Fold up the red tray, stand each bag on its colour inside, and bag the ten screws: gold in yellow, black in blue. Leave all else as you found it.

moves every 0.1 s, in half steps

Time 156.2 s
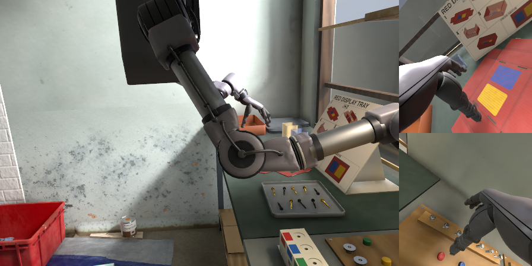C516 R626588380500600500600500502096t515488623i526605624m505606625r484606622l460602603e524554395 L563582584500600500400500498096t515512623i526395624m505394625r484394622l460398603e465517616

hold
R487500521503490500500 L506506511500504497500
R469500554508476500500 L514516528503510491500
R455502579513466501500 L519524544506516489500
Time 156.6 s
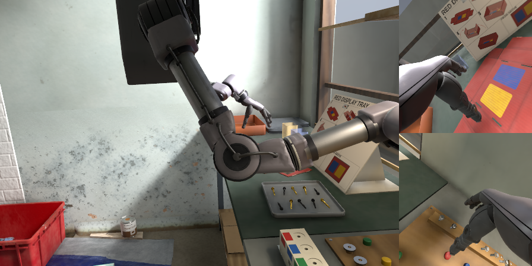C516 R622588387500600504599499513096t515488623i526605624m505606625r484606622l460602603e521555395 L565584587504600501400504503096t515512623i526395624m505394625r484394622l460398603e466514617

R451502587514464503500 L520528548504518487500
R454500584514464503500 L523526545504516487500
R454498587514462503500 L524526547504516487500
R452500585514462503500 L523526545504516487500
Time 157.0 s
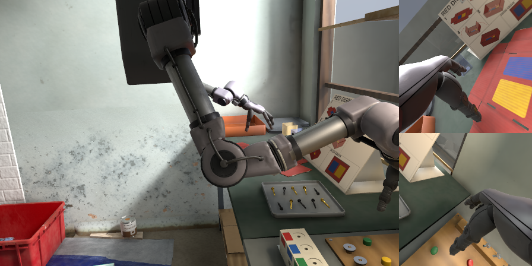C516 R612588405496599512592499538096t515488623i526605624m505606625r484606622l460602603e515559397 L570590597513599503402512515096t515512623i526395624m505394625r484394622l460398603e465517616

R452500585514462503500 L522528547504516487500
R457502584514462503500 L523526545506516489500
R461504585514462503500 L523528545506518489500
R467506585514464503500 L523526545504518487500
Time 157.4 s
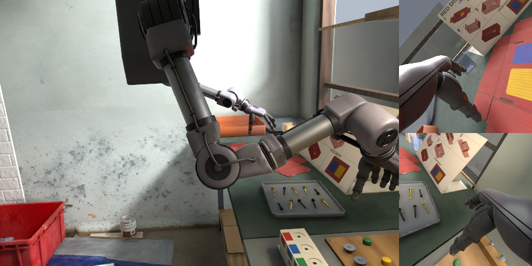C516 R603588422491598519579495561096t515488623i526605624m505606625r484606622l460602603e512562402 L575596607521598504406520527096t515512623i526395624m505394625r484394622l460398603e466523613

R472508588516464501500 L522526547504516487500
R477510586516462501500 L516518535504512490500
R481512588514462503500 L509510517
R486514588514462503500
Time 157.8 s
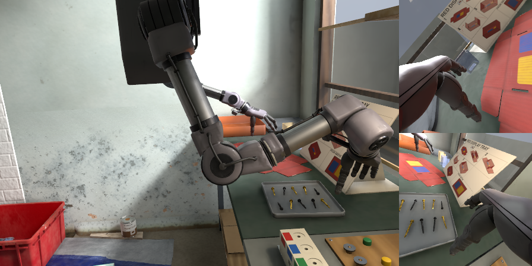C516 R598591440484595525561489579096t515488623i526605624m505606625r484606622l460602603e514564412 L578599612527596504409524534096t515512623i526395624m505394625r484394622l460398603e469525612

R492516588514462503500 L500500500
R494520589514462503500
R495518588513462501500
R495518588513464501500
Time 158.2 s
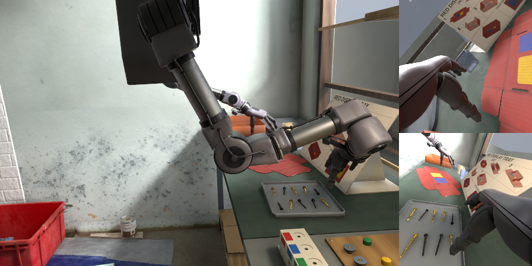C516 R596594459475593529537482591096t515488623i526605624m505606625r484606622l460602603e521562426 L578599612527596504409524534096t515512623i526395624m505394625r484394622l460398603e469525612

R496518586513464501500
R496520586513464501500
R496520586513464501500
R496514564510474501500
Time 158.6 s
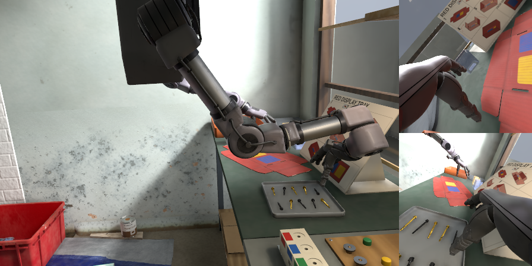C516 R595598475467590530516474595096t515488623i526605624m505606625r484606622l460602603e530556438 L578599612527596504409524534096t515512623i526395624m505394625r484394622l460398603e469525612

R499506530
R499500504500496500500
R500500497
hold
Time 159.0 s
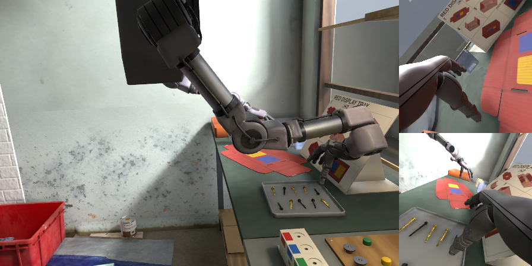C516 R595599478465589529510473596096t515488623i526605624m505606625r484606622l460602603e533554441 L578599612527596504409524534096t515512623i526395624m505394625r484394622l460398603e469525612

hold
hold
hold
L503500497 B500500501
L507500496500502500500 B499500503
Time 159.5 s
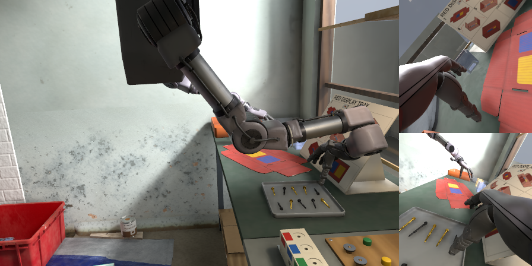C516 R595599479465589529510473596096t515488623i526605624m505606625r484606622l460602603e533554441 L578599612527596504409524534096t515512623i526395624m505394625r484394622l460398603e469526612

L511500494 B499500504
L514500491501502499500 B498500506
L518500487500504500500 B498500508
L524500484500504500500 B497500510
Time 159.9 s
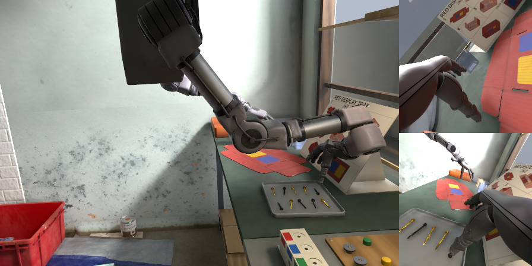C516 R594599480465589528508473596096t515488623i526605624m505606625r484606622l460602603e533554442 L578599612527596504409524534096t515512623i526395624m505394625r484394622l460398603e468529610

L527500484500504500500 B497500511
L530500481500506500500 B497500513
L534500480500506500500 B497500514
L538500479500506500500 B496500516
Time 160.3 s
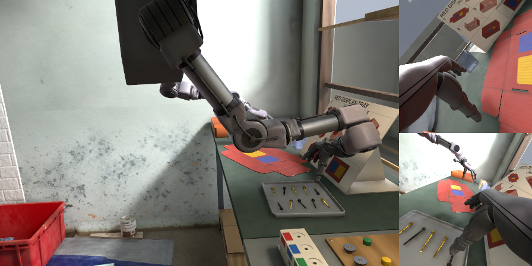C516 R593599485464589527505473596096t515488623i526605624m505606625r484606622l460602603e533554444 L579599612527596504409524534096t515512623i526395624m505394625r484394622l460398603e467537605

L539500474500506500500 B495500517
L542500471500508500500 B495500519
L545500469500508500500 B495501520
L551498469500508500500 B494501521
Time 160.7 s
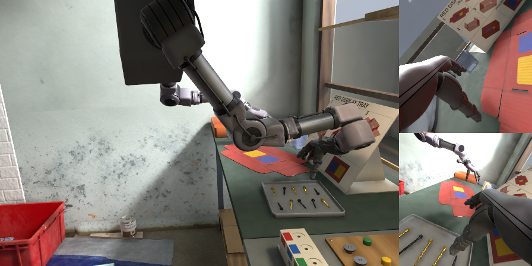C516 R591599491462589525500473596096t515488623i526605624m505606625r484606622l460602603e533554447 L578599612527596504409524534096t515512623i526395624m505394625r484394622l460398603e467546598

L552498467500508500500 B494501521
L552500464500510500500 B494500522
L555502461500510500500 B494500524
L558500461501510499500 B493501525
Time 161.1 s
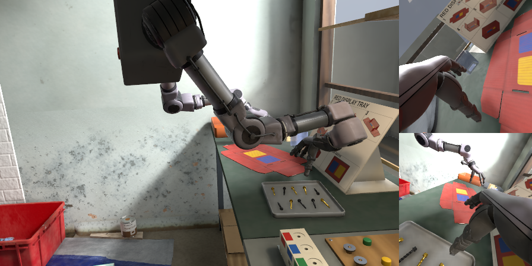C516 R587599499461589523493473596096t515488623i526605624m505606625r484606622l460602603e533554451 L579599612527596504409524535096t515512623i526395624m505394625r484394622l460398603e470553590

L558500461501510499500 B493501525
L558500461500510500500 B493501525
L561498459500510500500 B494501526
L561498459500510500500 B494501526
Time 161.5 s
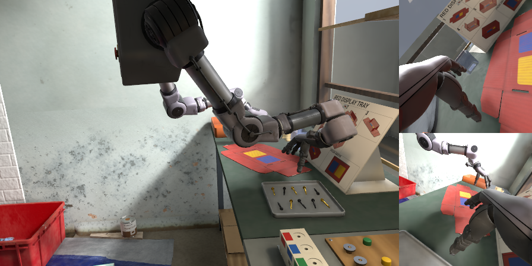C516 R583599507459589520486473595096t515488623i526605624m505606625r484606622l460602603e532554456 L579599612527596504409524535096t515512623i526395624m505394625r484394622l460398603e473556583

L559500460500510500500 B493501525
L559500457500510500500 B493501526
R499500499 L558500456500510500500 B493501526
L558498459500510500500 B493501525
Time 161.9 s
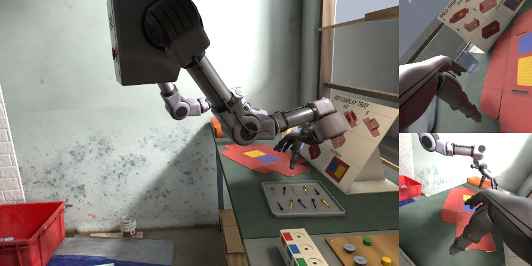C516 R578599516458589517479473594096t515488623i526605624m505606625r484606622l460602603e531554460 L578599612527596504409524534096t515512623i526395624m505394625r484394622l460398603e477557576

L558498461500510500500 B494501524
L555500461500510500500 B494501524
L553500463500508500500 B494501523
L554498466500508500500 B494501523
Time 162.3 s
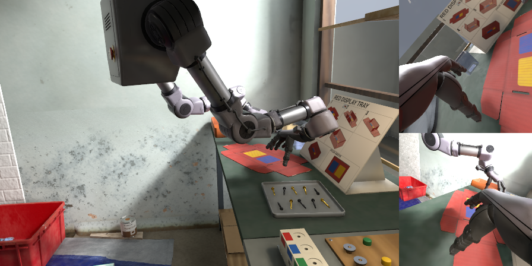C516 R573599523457589514473473592096t515488623i526605624m505606625r484606622l460602603e530554465 L579599611527596504409524534096t515512623i526395624m505394625r484394622l460398603e480554572

L549500467501508501500 B494501522
L548500469501508499500 B494501521
L544500470501508499500 B495501519
L539500471500508500500 B496501517
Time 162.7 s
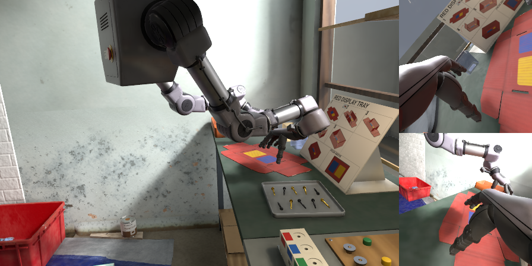C516 R567599529456589511467473591096t515488623i526605624m505606625r484606622l460602603e528554468 L578599612527596505409524534096t515512623i526395624m505394625r484394622l460398603e482551570

L541498473500506500500 B496500517
L537498477500506500500 B496500515
L531500477500506500500 B496500514
L527500481500504500500 B497501512
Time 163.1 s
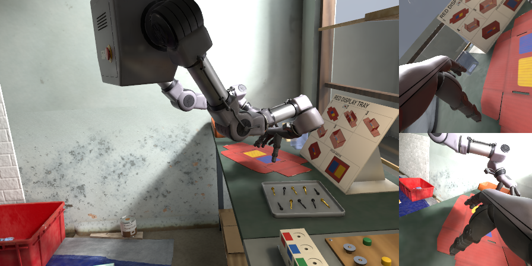C516 R564599533456589509464473589096t515488623i526605624m505606625r484606622l460602603e527554471 L579599611527596504409524535096t515512623i526395624m505394625r484394622l460398603e484547569

L527500484500504500500 B497501511
L521500487500504500500 B497501509
L517498489 B498500508
L513500490500502500500 B499500506
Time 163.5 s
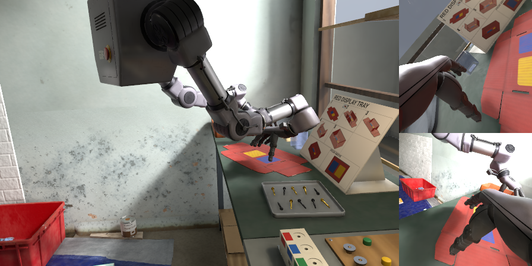C516 R561599536455589508461473588096t515488623i526605624m505606625r484606622l460602603e526554472 L578599612527596505409524534096t515512623i526395624m505394625r484394622l460398603e484544569

L508500494 B499500504
L507500499
hold
hold
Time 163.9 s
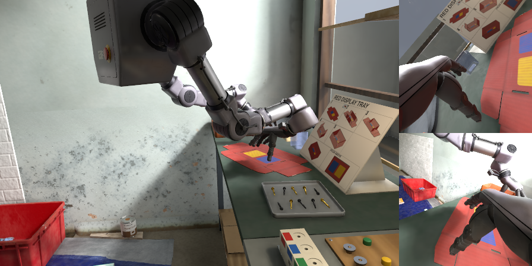C516 R560599537455589508460473588096t515488623i526605624m505606625r484606622l460602603e526554473 L579599612527596505409524534096t515512623i526395624m505394625r484394622l460398603e485543568

L500498500
hold
hold
hold
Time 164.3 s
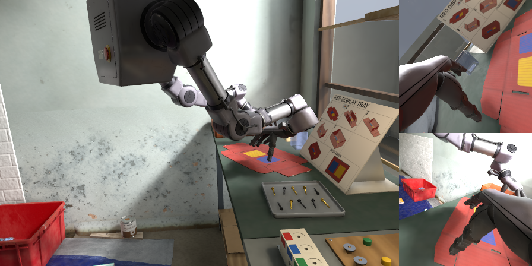C516 R561599537455589508460473588096t515488623i526605624m505606625r484606622l460602603e526554473 L579599611527596505409524534096t515512623i526395624m505394625r484394622l460398603e485543568

hold
Lm500501500
Lm500515500r501508501l500501501
Lm500547485r503538496l504520506
Li500501500m500555465r505562470l511551497
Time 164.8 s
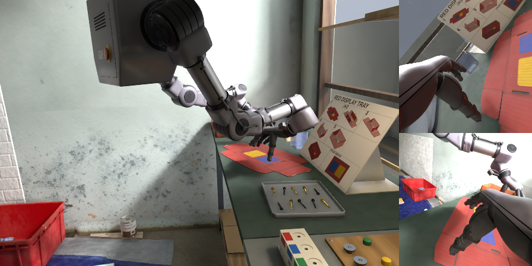C516 R561599537455589508460473588096t515488623i526605624m505606625r484606622l460602603e526554473 L579599611527596505409524534085t515512623i526395624m505429618r486421621l463412608e485543568

Lm500540454r504552450l512561470
Lm500516465r501526455l507539452
Lr500504474l502513464
Lr500500491
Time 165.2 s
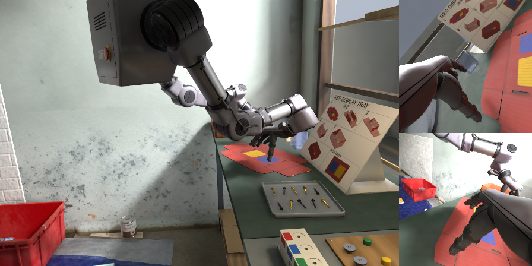C516 R561599537455589508460473588096t515488623i526605624m505606625r484606622l460602603e526554473 L579598612527596505409524534071t515512623i526396624m505456575r489460569l473463563e485543568

Lr500499496l500500495
Rt500499500i500502500 Ll500499497
Rt500493497i501509495m500505497r500502499
Rt500484492i502518490m500513493r499510495l499505497
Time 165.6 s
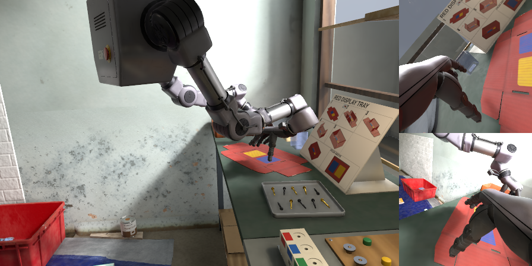C516 R561599537455589508460473588096t515483621i526609623m505609624r484608621l460602603e526554473 L579599612527596505409524534071t515512623i526396624m505456575r489460566l473463560e485543568

Rt500480488i503523484m500521486r498515490l497511492
Rt500482487i502520483m500520484r498521484l496518485
Rr498514488l496517483
Rm500507493r499508493
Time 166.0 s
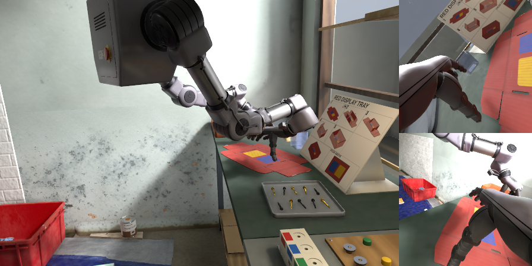C516 R561599537455589508460473588096t515463608i529631606m505631607r482629606l456621587e526554473 L579598612527596505409524534071t515512623i526396624m505456575r489460566l473463560e485543568

Rr499505495
Rl499503496
R500512500 L499510501
R499534501 L496530501
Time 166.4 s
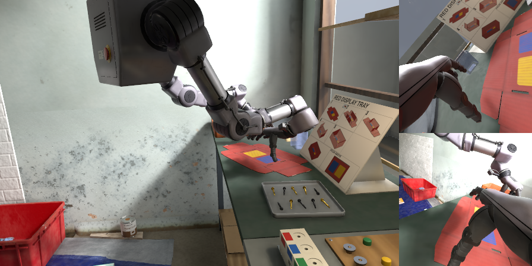C516 R560600537455589508460473588096t515463607i529632605m505633605r481633602l455625582e526554473 L579600612528596505409524534071t515512623i526396624m505456575r489460566l473463560e485543569

R500550503 L494544503
R500556503 L494550503
R500546503 L496542501
R500534503 L497532500
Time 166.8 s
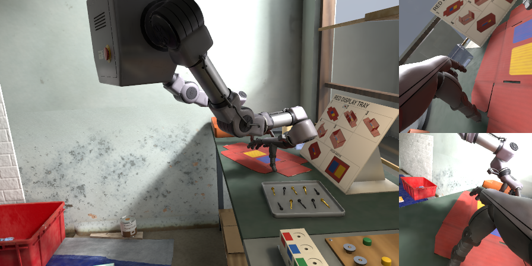C516 R560610537455589507460473588096t515463607i529632605m505633605r481633602l455625582e529552474 L578608612527596505409524534071t515512623i526396624m505456575r489460566l473463560e487540571

R503520508 L496520490
R507508518 L494508480
R499504513t499500500 L488506466
R479504487t498500500 L484506459
